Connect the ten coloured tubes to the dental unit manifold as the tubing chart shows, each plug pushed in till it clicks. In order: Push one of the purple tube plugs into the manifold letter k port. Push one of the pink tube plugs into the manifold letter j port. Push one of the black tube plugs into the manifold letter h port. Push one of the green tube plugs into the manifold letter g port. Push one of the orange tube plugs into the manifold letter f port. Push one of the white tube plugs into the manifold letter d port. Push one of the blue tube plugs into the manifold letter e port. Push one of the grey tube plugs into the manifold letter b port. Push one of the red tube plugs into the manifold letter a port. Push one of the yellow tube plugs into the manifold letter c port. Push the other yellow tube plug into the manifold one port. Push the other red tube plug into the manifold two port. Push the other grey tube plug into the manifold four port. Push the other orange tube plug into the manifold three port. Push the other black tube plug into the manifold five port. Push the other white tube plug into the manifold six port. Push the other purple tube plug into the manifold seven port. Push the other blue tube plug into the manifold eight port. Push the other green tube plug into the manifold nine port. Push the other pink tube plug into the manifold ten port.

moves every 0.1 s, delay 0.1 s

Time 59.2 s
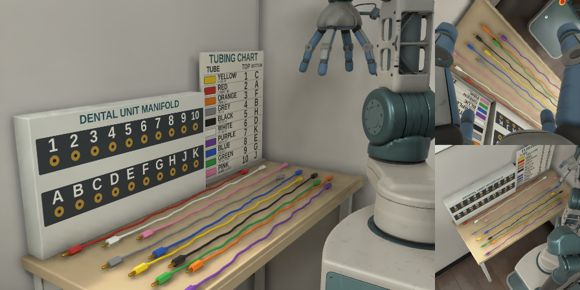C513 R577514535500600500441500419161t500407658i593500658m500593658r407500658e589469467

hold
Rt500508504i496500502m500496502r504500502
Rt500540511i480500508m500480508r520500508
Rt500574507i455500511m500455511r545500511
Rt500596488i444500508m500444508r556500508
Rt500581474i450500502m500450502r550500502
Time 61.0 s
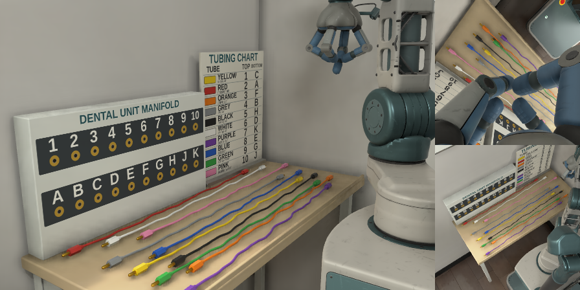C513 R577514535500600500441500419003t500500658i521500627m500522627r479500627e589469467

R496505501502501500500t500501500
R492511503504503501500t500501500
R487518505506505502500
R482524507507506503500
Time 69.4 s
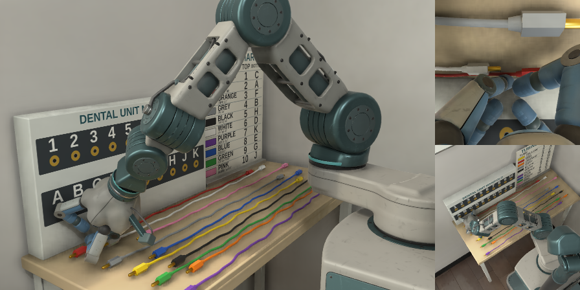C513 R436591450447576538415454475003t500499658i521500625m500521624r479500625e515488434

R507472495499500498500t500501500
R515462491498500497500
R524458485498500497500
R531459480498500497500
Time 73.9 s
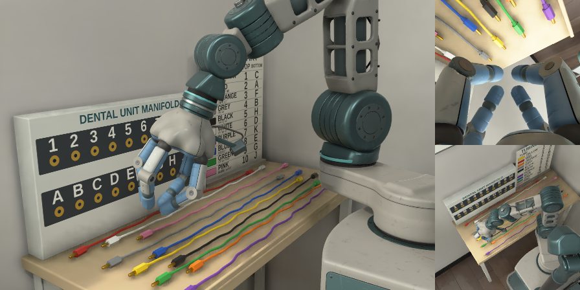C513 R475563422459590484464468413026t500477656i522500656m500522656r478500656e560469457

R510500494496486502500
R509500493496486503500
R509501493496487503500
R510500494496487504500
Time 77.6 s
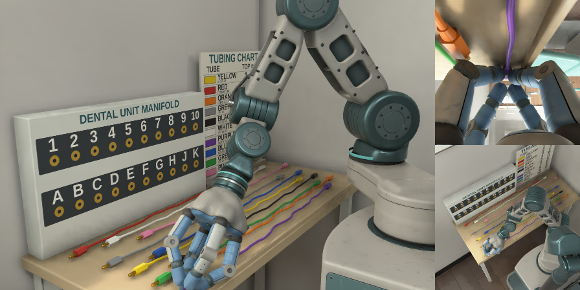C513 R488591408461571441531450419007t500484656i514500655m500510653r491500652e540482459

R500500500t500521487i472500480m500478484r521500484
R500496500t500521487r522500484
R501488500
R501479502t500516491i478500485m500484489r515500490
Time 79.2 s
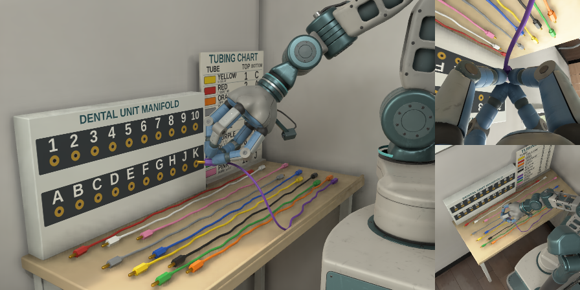C513 R498551466431571487464450421005t500485655i514500655m500510652r492500652e602469458

R504508571501528500500t500518489i474500482m500481486r518500486
R501514570501528500500t500520488i471500479m500478484r521500484
R498521568501527500500
R493526565501527500500e466505520
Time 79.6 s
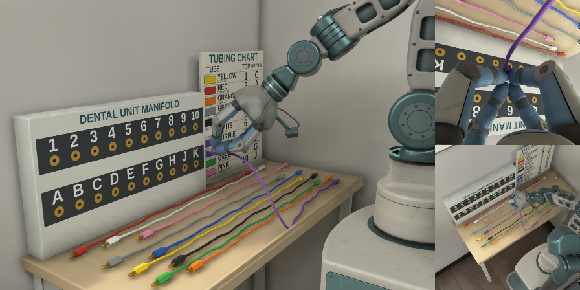C513 R500556496431571514436450442005t500485655i514500655m500510652r492500652e596469461

R489532556501526500500
R488534545501523500500
R486527531501517500500
R489519517501511500500
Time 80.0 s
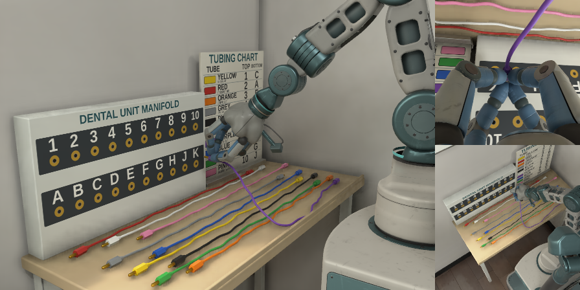C513 R496569519440571536420450466005t500485655i514500655m500510652r492500652e579473470

R495509506501506500500
hold
Rt500515491i477500485m500484489r515500490
Rt500510495i485500492m500492495r507500496
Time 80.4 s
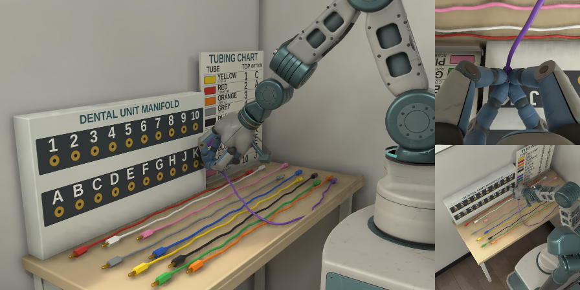C513 R494572522443571541418450472006t500485655i514500655m500510652r492500652e575473471

Rt500508497i489500494m500495498r504500498
R498500501m500495497
R495501503t500508496
R493501505
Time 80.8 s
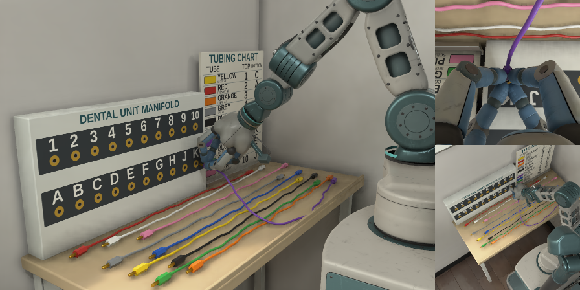C513 R493572522443571541418450472007t500485656i515500655m500511653r491500653e574474472

R494500504
R495500503
R496500503
R495499503
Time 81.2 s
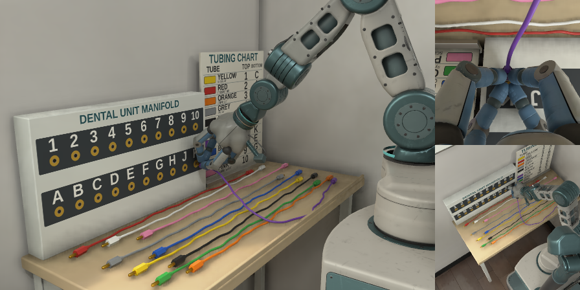C513 R491573524443571541418450472007t500485656i515500655m500511653r491500653e572474473

R495498504
R495497504500500500500
R493497505t500510494i485500491m500490494r509500494
R491497506t500513493i481500489m500487492r512500492
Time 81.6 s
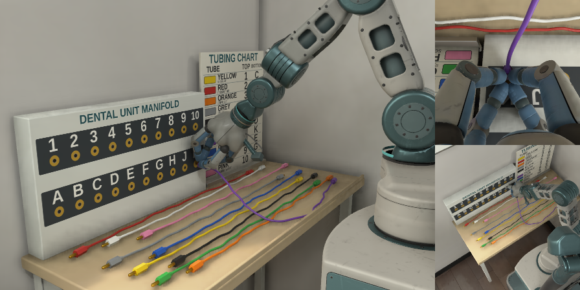C513 R489572525443571541418451472007t500485656i515500655m500511653r491500652e571475473

R490498507t500515492i478500486m500484490r515500490
R490498507504500506500t500517490i475500483m500481487r518500488
R492500505510500514500t500519489i472500481m500478485r520500486
R496499502511500516500t500520487i470500479m500478484r522500484
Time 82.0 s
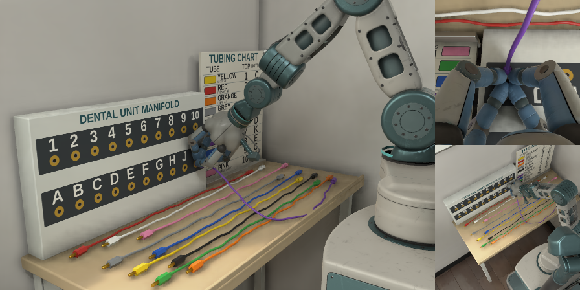C513 R488572526439565545421447470006t500485655i515500655m500510652r492500652e570476474

R495498503507500510500
hold
hold
R496499502t500520488i471500480r521500485
R498500501t500513492i479500486m500486490r513500491
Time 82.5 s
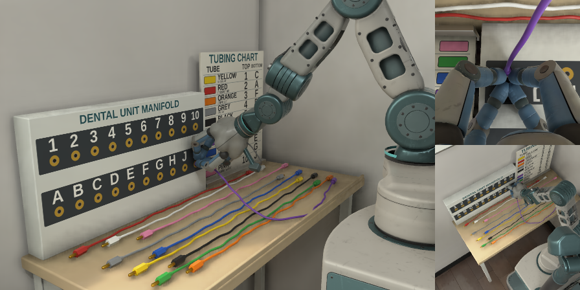C513 R488572526434558548425443467006t500485655i515500655m500510652r492500652e569476474

R500500500t500500499i496500497m500502501r496500501
R501500499t500491502i509500502m500514505r484500505
R502500498t500489502i511500502m500515505r483500505
R504500497t500489502i512500503m500514504r487500504
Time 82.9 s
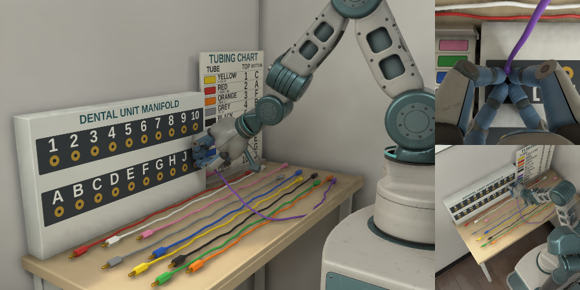C513 R489572526434557548426442466015t500481656i518500656m500515654r485500654e569476473

R505496495t500493502i508500502m500512504r489500504
R507492492500499501500t500499501i502500501m500510503r491500503
R509488480501495500500t500502500i499500500m500505502r496500502
R508486468501490499500m500499500r501500500
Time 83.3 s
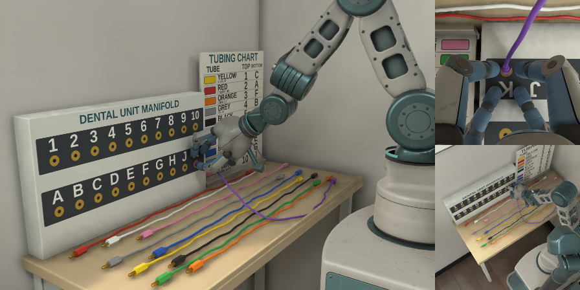C513 R491569522433556548427442465037t500472658i527500658m500528658r472500658e574474470

R501487460501482498500m500497499
R492490455502474497500r502500499
R485494455502468497500
R479498455501466497500m500499500
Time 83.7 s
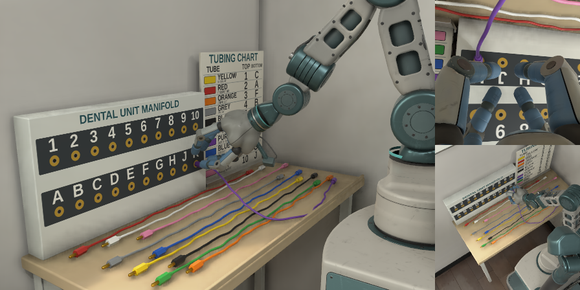C513 R490565505424558528438445444033t500474658i526500658m500526658r474500658e582472468

R476500457501465497500
R473504457501464496500e480512519
R471507458501464496500
R471511460501465495500
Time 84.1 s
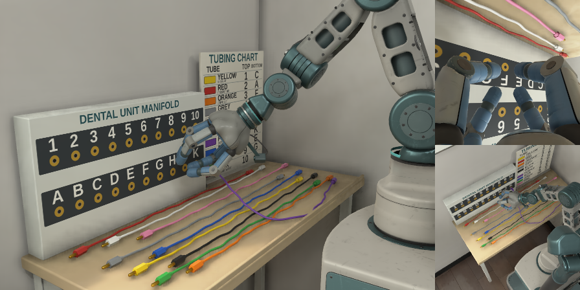C513 R480566486422562491469450419033t500474658i526500658m500526658r474500657e575476475

R470517463500465495500
R471522465500465494500
R475527471500468494500
R480530478499472495500
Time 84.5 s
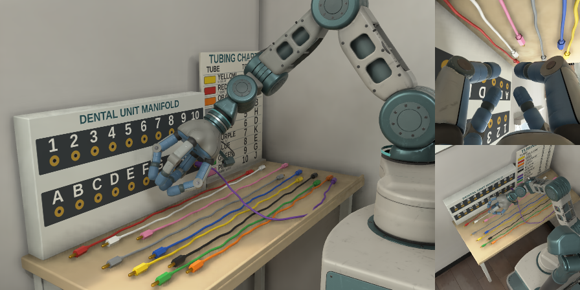C513 R468573470441568457508451413032t500474658i526500658m500526658r474500657e553486485

R488525488499479496500
R495518496500487498500
R499508499500494499500
hold
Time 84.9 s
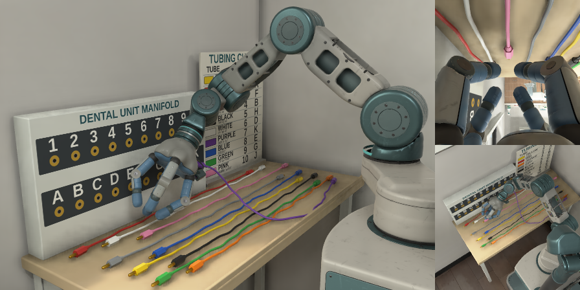C513 R464583465459571443528450418032t500474658i526500658m500526658r474500657e541495490

R500500500
hold
hold
R498509497
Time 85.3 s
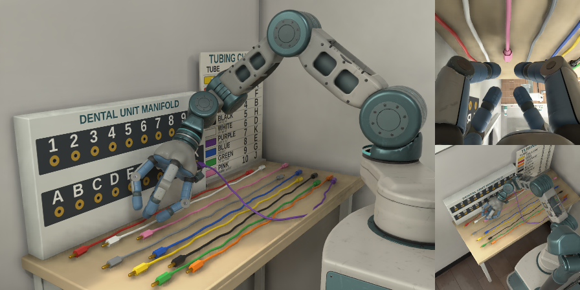C513 R464583465459571442529450418032t500474658i526500658m500526658r474500657e541495490

R497517494
R496518494
R497514496t500505500i494500500m500495500r505500500
R499510497
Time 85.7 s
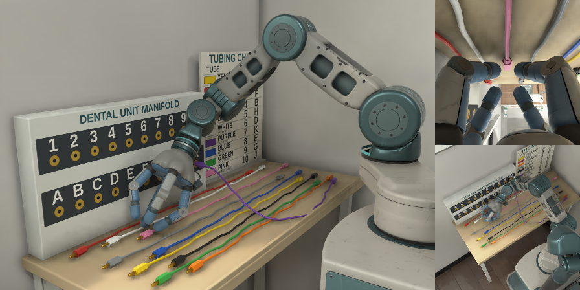C513 R463589463459571442529450418032t500475658i526500658m500526658r474500657e538498490

R499506498t500505500i494500500m500495500r505500500
R499504499t500505500i495500500m500495500r505500500
R500503500t500507497i490500496m500490496r509500496
Rt500513493i480500489m500480490r519500490
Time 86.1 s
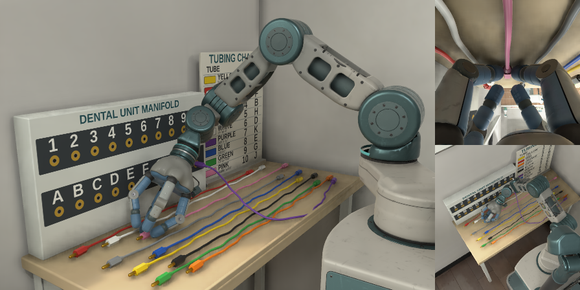C513 R462591462459571442529450418019t500481658i519500658m500519658r481500657e537499490

R500502500t500517491i474500485m500477486r523500487
Rt500515492i476500486m500484490r516500490
Rt500517491i474500484m500483489r517500489
R500498500t500521488i468500478m500477484r523500484
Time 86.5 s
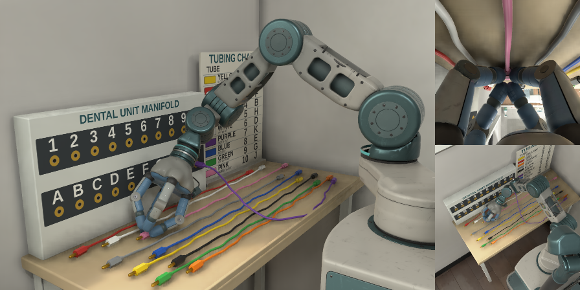C513 R462592462459571442529450418007t500484656i516500656m500509653r490500653e537499490

R500495500t500522487i467500477m500476483r524500483
R501490499500504501500i467500477
R503486499500509501500
R507476499500518500500
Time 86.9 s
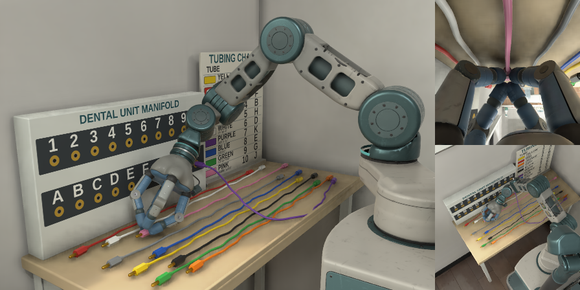C513 R463589462456570444525450417005t500484656i516500656m500508653r491500652e540495488

R511466501500526500500
R516460504501531500500
R520460509501534500500
R523463516500536500500e561468465
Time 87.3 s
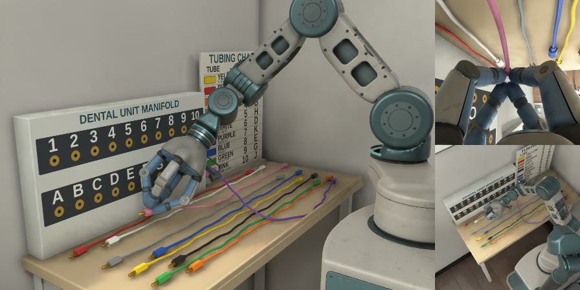C513 R467575464438570465492450414005t500485656i516500656m500508653r491500652e560478475

R525467521500536500500
R527473526500536499500
R526479530500536499500
R524486535500536499500
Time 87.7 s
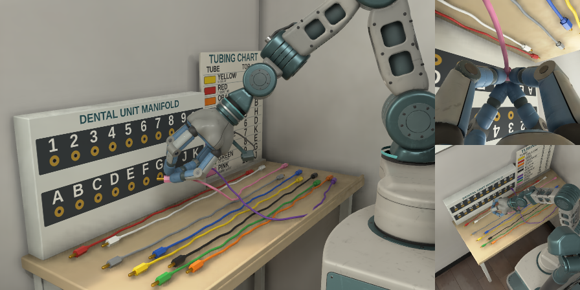C513 R478562474429570500450450429005t500485656i516500656m500508653r491500652e581470464

R523492538501536499500
R520499540501533499500
R516505541501528500500
R510513543501519500500
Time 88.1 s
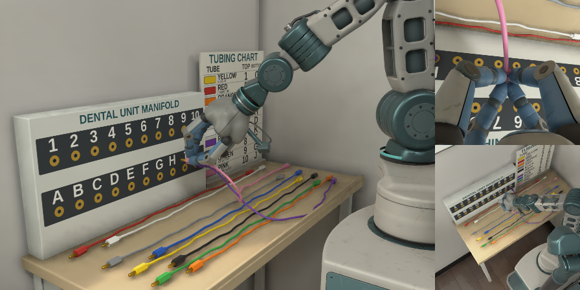C513 R488559491437571533423450461005t500485656i515500656m500508653r491500652e584469462

R505519542501511499500
R499523538500505499500
R494524531
R493519521
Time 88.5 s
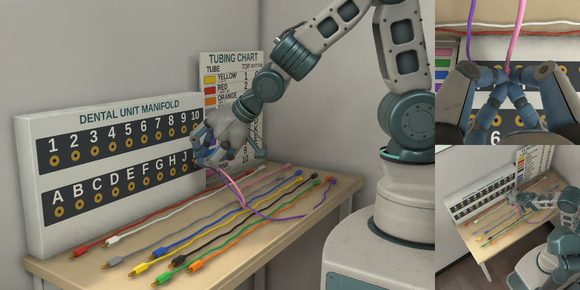C513 R489568509443571542418450472005t500485656i515500656m500508653r491500652e575472466

R494513512
R496506505
hold
hold
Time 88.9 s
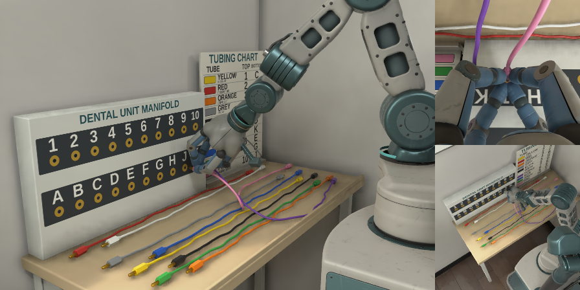C513 R487572512443571542418450472004t500485656i515500656m500508653r491500652e571473468

hold
R497501503
R495502505
R494501505
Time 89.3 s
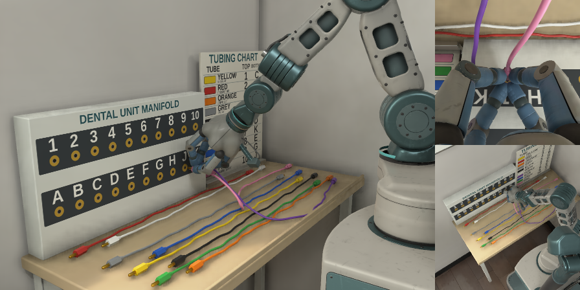C513 R486572513443571542418450472004t500485655i515500656m500508653r491500652e570474468

R495500503
R496500503
R496500503
R495499503
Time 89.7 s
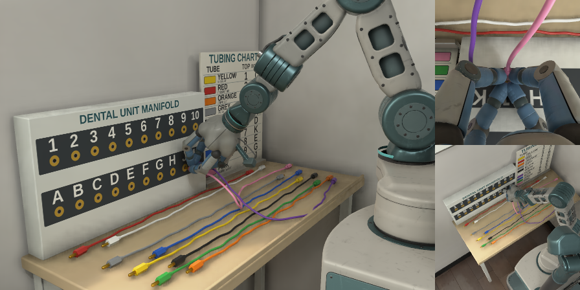C513 R484572515443571542418450472004t500485655i516500656m500508653r491500652e568474469

R494498503
R494498504
R492498506
R491499507e497505503
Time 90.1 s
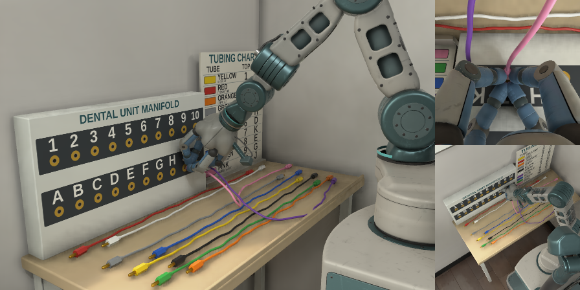C513 R483572516443571541418451472004t500485655i516500656m500508653r491500652e567475470

R490499507502500502500
R492500506507501509500
R494501504511500515500
R497499502509500513500
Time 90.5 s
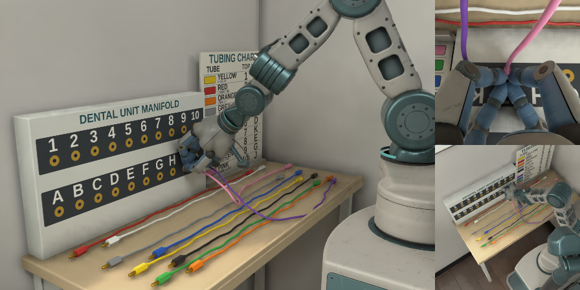C513 R481572517437562547422445469004t500485655i515500656m500508653r491500652e565477469

hold
hold
hold
R497499502t500518490i472500481m500480486r521500486
R499500501t500507496i486500491m500493495r507500495
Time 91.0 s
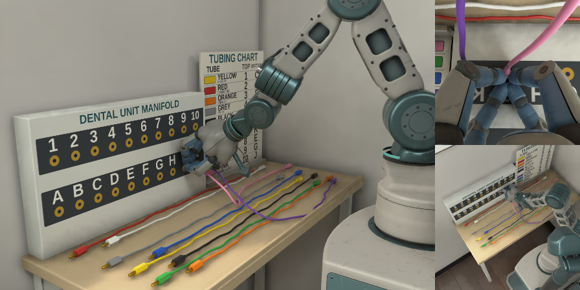C513 R482572517435558549425443467004t500485655i515500656m500508653r491500653e564477469

R500500500t500494501i504500500m500511503r490500503
R501500499t500490502i511500502m500517505r484500505
R503501498t500489502i512500502
R504500497t500491502i511500502m500513504r487500504
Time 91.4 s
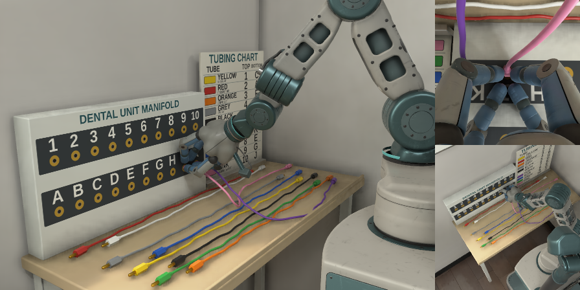C513 R483572516434557549425442467026t500475657i525500657m500520656r480500656e565477468

R506496495t500496501i505500501m500511503r489500503
R509492489500499500500t500501500i500500501m500509502r491500502
R514488477500495500500i498500500m500503501r497500501
R516486465501489499500m500498500r502500500
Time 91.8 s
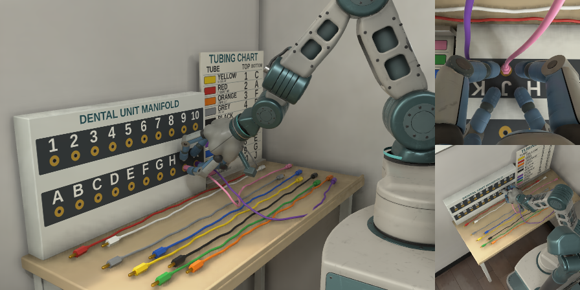C513 R486569511432557547427442464036t500474658i527500658m500529658r471500658e571475465

R514487454502481498500e541490488
R510491447502474497500e542494490
R506494443501469497500e533497495
R500498442501465497500e520498501
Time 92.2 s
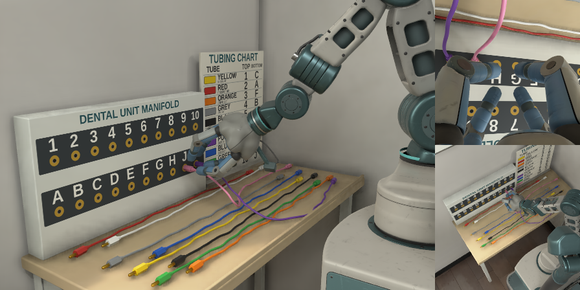C513 R490565489423559524440446440033t500474657i526500658m500526658r474500658e586472461

R496500442501464496500
R495502443501464496500
R493506443500464496500
R491510444500464495500
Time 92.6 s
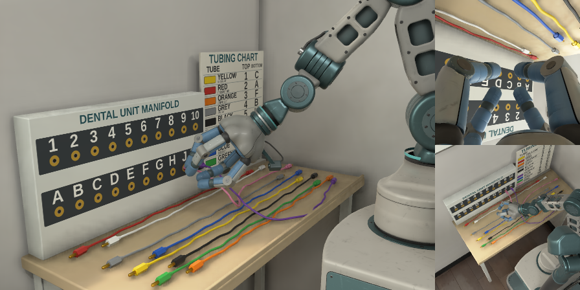C513 R488566464424563486474450417033t500474657i526500658m500526658r474500658e585472464

R490515445500464495500
R489520448500465494500
R490527456500467494500
R491531466499470495500
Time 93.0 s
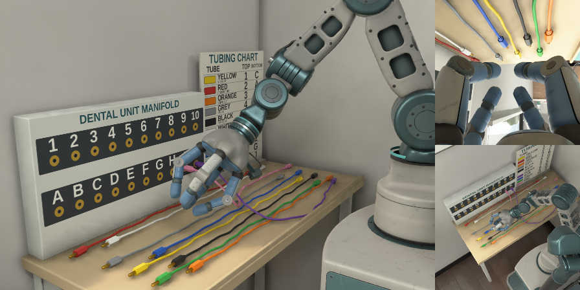C513 R485574442445569454512452413033t500474657i526500658m500526658r474500658e566477470

R495528480499478496500
R498520491500487497500
R500510497500494499500
hold
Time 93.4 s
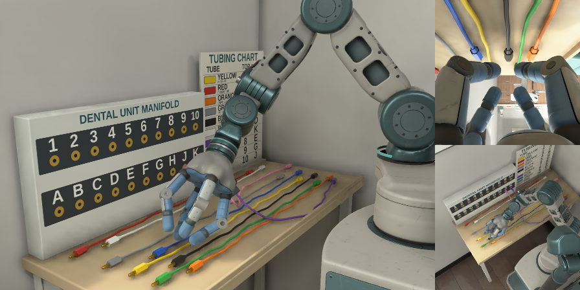C513 R484583436460571442529450418033t500474657i526500658m500526658r474500658e553484474

hold
hold
R497508497
R495515493
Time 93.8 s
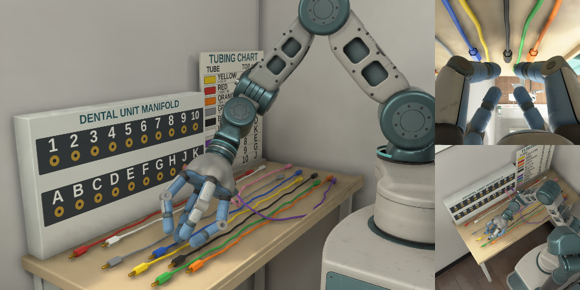C513 R483584436459571442530450418033t500474657i526500658m500526658r474500658e552485474

R496517493
R497514495t500505500i494500500m500495500r506500500
R499510497
R499506498t500505500i494500500m500494500r506500500
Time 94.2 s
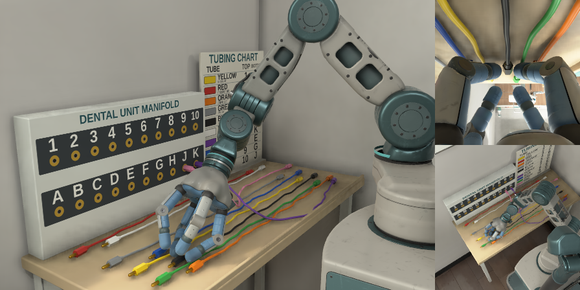C513 R482591434459571442530450419024t500479658i520500657m500522658r479500658e547488474

R500504500t500501499i499500499m500498499r502500499
R499503500t500508497i490500496m500488495r512500495
R499503500t500516492i478500488m500476487r524500487
Rt500523487i468500479m500468478r532500478
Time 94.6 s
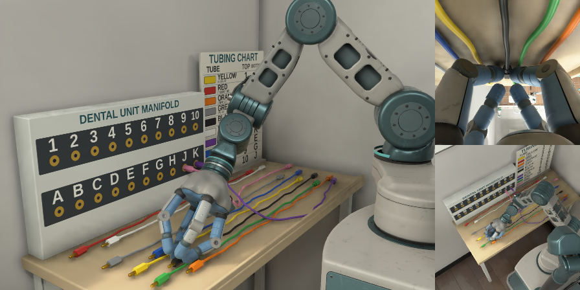C513 R481591434459571442530450419009t500483656i515500655m500511653r490500653e546488474

Rt500520488i471500480m500477483r524500483
Ri472500481
R500498500t500514493i479500487m500485491r515500491
R500495500t500508496i487500493m500493496r507500496e507499499
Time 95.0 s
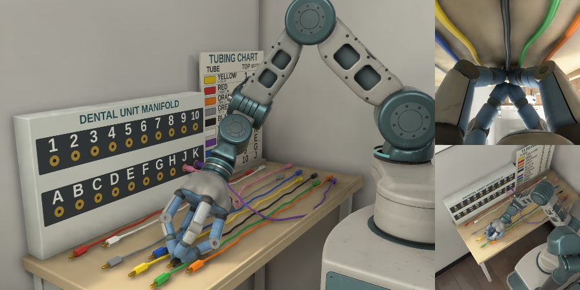C513 R481591434459571442529450418007t500484655i514500655m500509653r491500653e546488474

R500490500500504500500t500507497i488500494m500494497r506500497
R501484501500510500500
R502473504500518500500
R504463508500526500500t500510495i485500492m500491495r509500495
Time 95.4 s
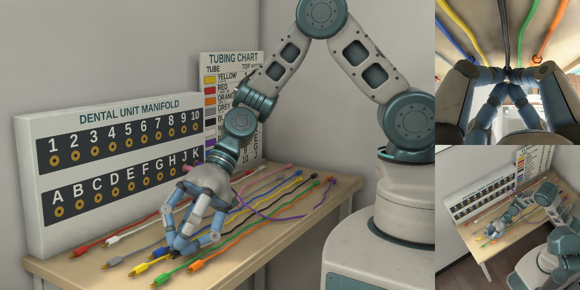C513 R482582435449571451513450414008t500483656i515500655m500510653r490500653e555483470

R506457516500532500500t500512494i482500490m500487493r513500493
R506458524500535500500t500515492i479500487m500484490r516500490
R506463532500536500500t500517490i476500484m500481487r519500487
R507468538500536500500t500519490i473500482m500478485r521500485
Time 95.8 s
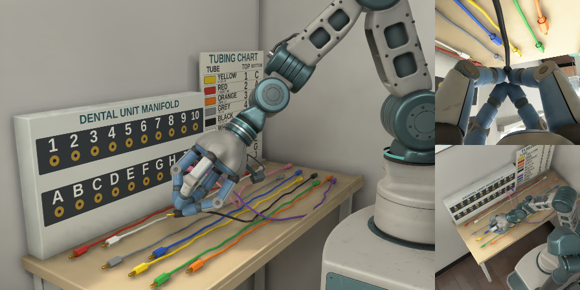C513 R484568445433571477476450417006t500484655i514500655m500510653r491500653e578471462

R506475544501537500500t500520488i470500479m500476482r524500482
R505481547501537500500
R503489549500537500500e506500490
R502494550500536499500e492502492
